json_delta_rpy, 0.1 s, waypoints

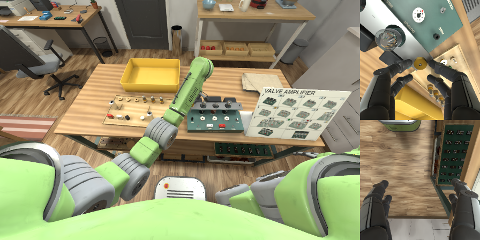R 218 -594 868, 0 0 -100, 100 3 0, 126, tips 18 -74 147, 18 74 147, -18 74 147, -18 -74 147. L 565 -41 913, 11 12 -99, -75 66 0, 32, tips 18 25 146, 18 -24 146, -18 -23 146, -18 24 146. Base. Camera 101 0 1474, 52 2 -86, 4 -100 0

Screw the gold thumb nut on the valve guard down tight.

{"right": {"position": {"x": 0.4, "y": -0.1, "z": -0.2}, "rotation": {"roll": -0.1, "pitch": 0.1, "yaw": 0.6}, "index": {"index_x": 0.0, "index_y": -0.1, "index_z": 0.0}, "middle": {"middle_x": 0.0, "middle_y": -0.1, "middle_z": 0.0}, "ring": {"ring_x": 0.0, "ring_y": 0.1, "ring_z": 0.0}}, "left": {"position": {"x": -2.3, "y": 1.1, "z": 0.2}, "rotation": {"roll": 0.1, "pitch": 0.0, "yaw": 9.5}, "thumb": {"thumb_x": -0.1, "thumb_y": 0.2, "thumb_z": 0.1}, "index": {"index_x": 0.0, "index_y": 0.2, "index_z": 0.0}, "middle": {"middle_x": 0.0, "middle_y": -0.3, "middle_z": 0.1}, "ring": {"ring_x": 0.0, "ring_y": 0.2, "ring_z": 0.0}}, "base": {"forward": 0.0, "left": -0.1, "turn_left": 0.0}}
